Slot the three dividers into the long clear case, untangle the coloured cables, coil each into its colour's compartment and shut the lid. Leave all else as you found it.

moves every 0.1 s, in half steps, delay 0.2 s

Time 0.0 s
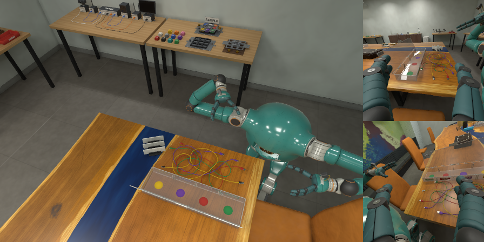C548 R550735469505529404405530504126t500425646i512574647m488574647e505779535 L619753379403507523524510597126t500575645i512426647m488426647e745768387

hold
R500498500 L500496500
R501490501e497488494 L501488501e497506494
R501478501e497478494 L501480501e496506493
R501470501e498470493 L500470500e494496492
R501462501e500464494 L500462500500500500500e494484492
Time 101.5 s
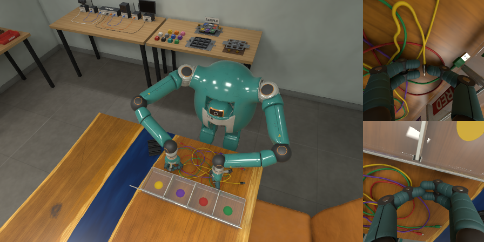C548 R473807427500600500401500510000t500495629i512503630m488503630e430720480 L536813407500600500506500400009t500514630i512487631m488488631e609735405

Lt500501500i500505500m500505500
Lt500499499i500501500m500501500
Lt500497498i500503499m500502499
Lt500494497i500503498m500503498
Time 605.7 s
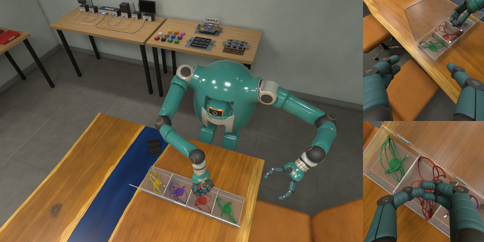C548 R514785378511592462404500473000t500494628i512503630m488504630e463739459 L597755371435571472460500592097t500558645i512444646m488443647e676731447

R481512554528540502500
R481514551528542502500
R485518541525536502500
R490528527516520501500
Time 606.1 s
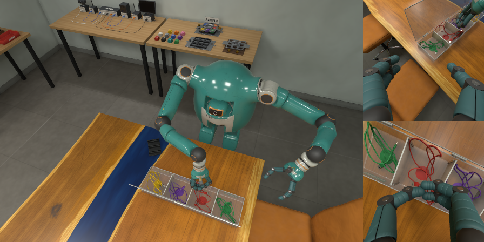C548 R510788388502597477400502500000t500494628i512503630m488504630e463740460 L597755371435571472460500592097t500558645i512444646m488443647e676731447

R497538511506506500500e507524510
R501542501
R507538496
R513534490m500498500
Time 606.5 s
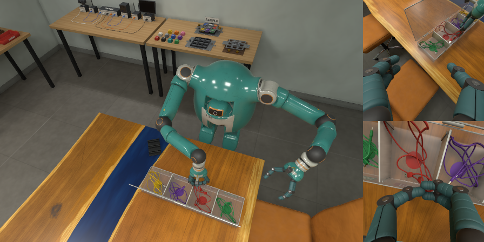C548 R508794394499599487401501513000t500494628i512503630m488504630e465744461 L597754371435571472460500592097t500558645i512444646m488443647e676731447

R517528486t500503499i500498499m500497500
R520524483t500505498i500496498m500496499
R520522483m500496498
R518520484t500504498i500497498
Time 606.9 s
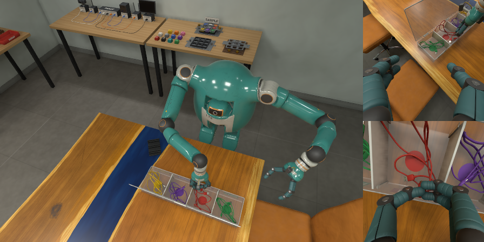C548 R511801391499599487401500513000t500495628i512503630m488503630e470745460 L597755371435571472460500592097t500558645i512444646m488443647e676731447

R515516484i500497498
R513502487
R507486490
R504470493
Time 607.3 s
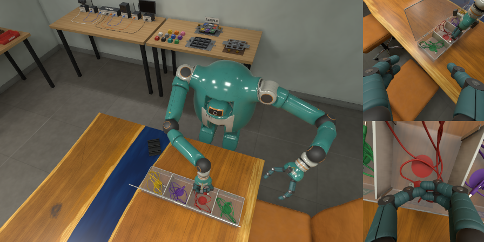C548 R515805388499599487401500513000t500495628i512502630m488502630e475745458 L597755371435571472460500592097t500558645i512444646m488443647e676731447

R499460496
R494450492
R491444486
R488448480493504502500
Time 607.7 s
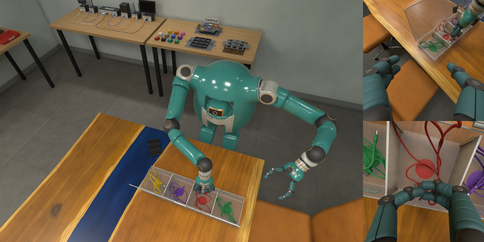C548 R515798386499599486401501513000t500495628i512502630m488502630e474740456 L597754371435571472460500592097t500558645i512444646m488443647e676731447

R483456472486508503500
R477468461472514506500t500501500i500500499m500500499e486498503
R475478454462518508500t500500501i500501500m500501500
R481490462466516506500
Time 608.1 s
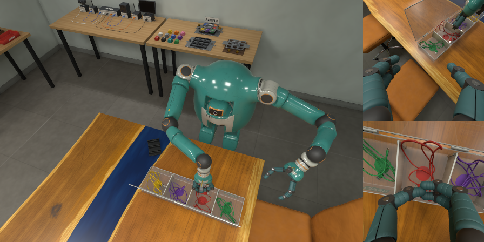C548 R512787381496598479401500517000t500495628i512502630m488502630e472736455 L597755371435571472460500592097t500558645i512444646m488443647e676731447

R488494475476510505500t500500499i500499500
R496498487
Rt500501499
R500500500499500501500
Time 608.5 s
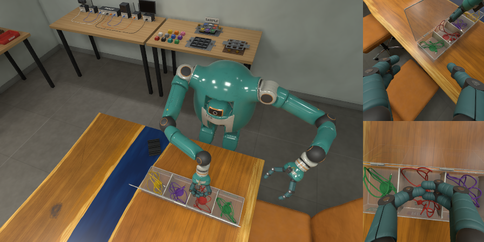C548 R508784373489590459404501527000t500495629i512504630m488504630e470738456 L597755371435571472460500592097t500558645i512444646m488443647e676731447

Rt500501500
hold
hold
hold
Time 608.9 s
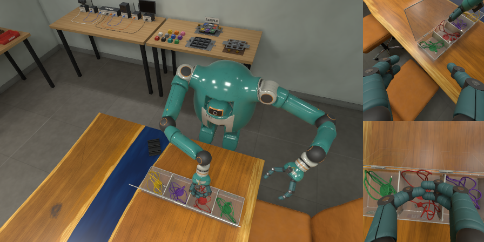C548 R508784373488590458404500527000t500495629i512504631m488504630e470738456 L597755371435571472460500592097t500558645i512444646m488443647e676731447

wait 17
R494508483
R487518468
R488526466
R491532472
R496534485
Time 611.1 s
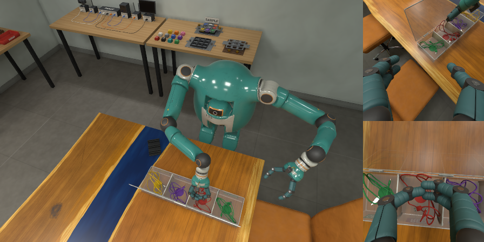C548 R506787368488590458404500527000t500495629i512504631m488504630e473737455 L597755371435571472460500592097t500558645i512444646m488443647e676731447

R500536497
R503536503
R503534506i500498499m500498499
R506530508t500503498i500497498m500496498
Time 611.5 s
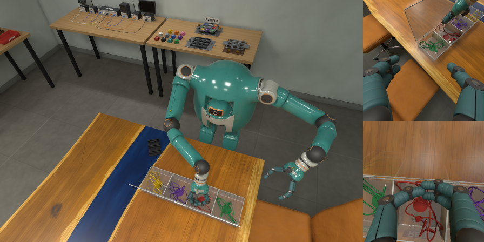C548 R505795366488590458404500527000t500495629i512504631m488504630e476740455 L597755371435571472460500592097t500558645i512444646m488443647e676731447

R507528513t500504498i500496498m500495498
R509526514
R509524514t500504498
R510520515
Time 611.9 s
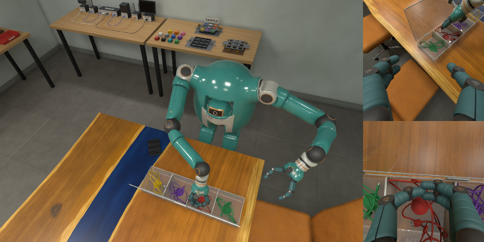C548 R507801368488590458404500527000t500495629i512503630m488502630e476743457 L597755371435571472460500592097t500558645i512444646m488443647e676731447

R510518515
R509516514
R509514514
hold
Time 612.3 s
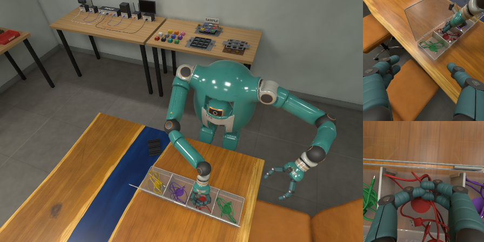C548 R509806371488590458404500527000t500496629i512502630m488502630e475746458 L597755371435571472460500592097t500558645i512444646m488443647e676731447

hold
R500500500
hold
hold
hold
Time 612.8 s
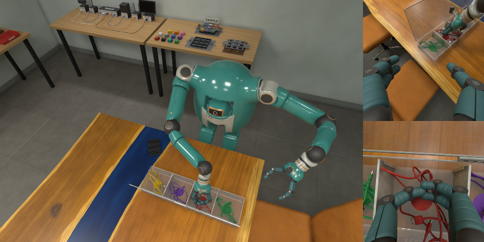C548 R510807373488590458404500527000t500496629i512502630m488502630e475747459 L597755371435571472460500592097t500558645i512444646m488443647e676731447

hold
hold
hold
hold
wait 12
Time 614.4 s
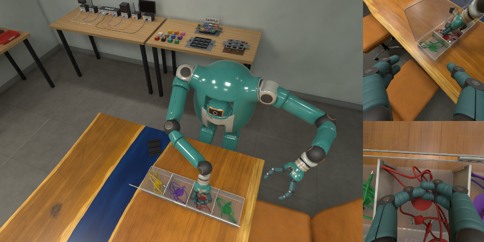C548 R510807373488590458404500527000t500496629i512503630m488502630e475747459 L597755371435571472460500592097t500558645i512444646m488443647e676731447

hold
hold
hold
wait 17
R500490500
